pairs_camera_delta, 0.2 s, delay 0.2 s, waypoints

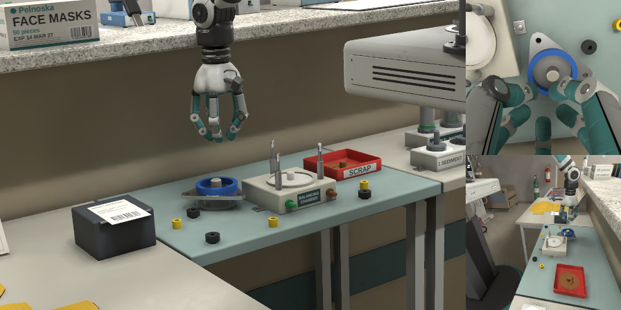R -24 -45 1599, 6 96 26, -86 -8 50, 29, tips 0 -22 147, 21 -7 146, 13 18 147, -13 18 147, -21 -7 147. Base. Camera 532, -6 -96 -26

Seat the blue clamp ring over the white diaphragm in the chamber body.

position x=-15 y=+13 z=+1 rotation rx=-0.3 ry=-3.0 rz=-0.9 grip=+1 thumb thumb_x=+0 thumb_y=-1 thumb_z=+0 index index_x=+1 index_y=+0 index_z=+0 middle middle_x=+0 middle_y=+0 middle_z=+0 ring ring_x=-1 ring_y=+1 ring_z=+0 little little_x=-1 little_y=+0 little_z=+0 | base forward=+0 left=+0 turn_left=+0.0
